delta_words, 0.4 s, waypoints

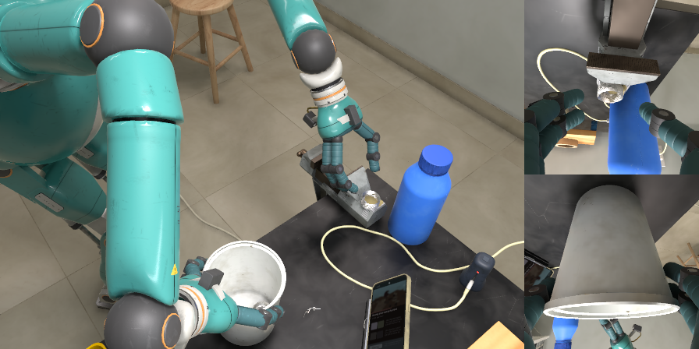R -32 624 332, 36 74 57, -85 0 53, 106, tips 0 -63 146, 12 59 146, -12 61 146. L 180 639 572, 40 81 -43, 73 0 68, 55, tips 0 37 145, 12 -35 147, -12 -35 147. Camera 738, 0 75 67, 100 0 0

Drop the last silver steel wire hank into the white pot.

R right 0 close 2t500501500i500500500m500499501 L right 16 down 33 near 18 ccw 1 close 6t500497500i500503500m500503500
